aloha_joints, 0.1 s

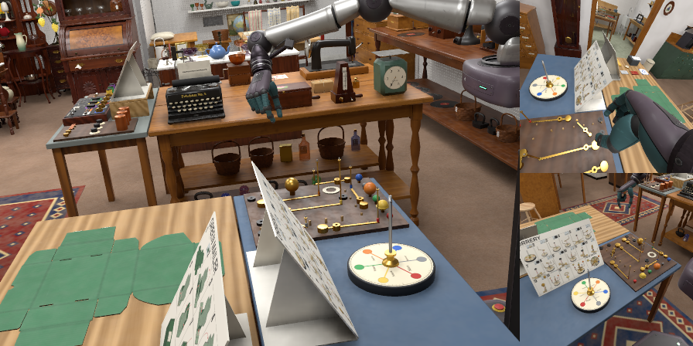R joints 21 78 16 27 25 86 -76, 689 -69 325, -30 16 -94, 47 88 0, 23, tips 15 20 125, 15 73 126, 7 43 74, -10 40 66, -21 39 60. Torso joints 894. Base. Camera 773 1422 736, -1 -93 -36, -99 5 -9
[0.374, 1.370, 0.271, 0.466, 0.437, 1.504, -1.331, 0.24, 0.015, 0.020, 0.125, 0.015, 0.073, 0.126, 0.007, 0.043, 0.074, -0.010, 0.040, 0.066, -0.021, 0.039, 0.060, 0.894, 0.000, 0.000, 0.000]

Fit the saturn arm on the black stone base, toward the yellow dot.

[0.373, 1.374, 0.264, 0.470, 0.443, 1.497, -1.338, 0.23, 0.015, 0.020, 0.125, 0.015, 0.072, 0.126, 0.006, 0.043, 0.074, -0.010, 0.040, 0.066, -0.021, 0.039, 0.059, 0.867, 0.000, 0.000, 0.000]
